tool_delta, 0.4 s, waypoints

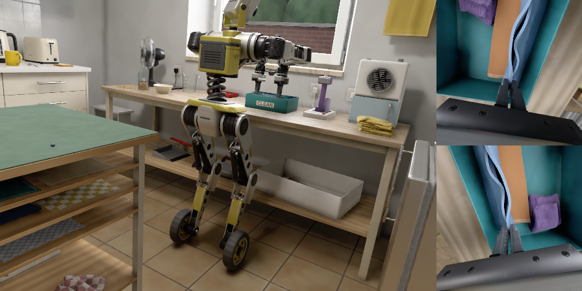R 404 243 2071, -2 100 -4, 54 5 84, 6. L 274 243 2154, -3 100 -4, -55 -5 -84, 6. Base. Camera 1121, 2 28 96, 100 -8 0

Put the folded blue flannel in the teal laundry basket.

R500510509502500500501 L500490509498501500501
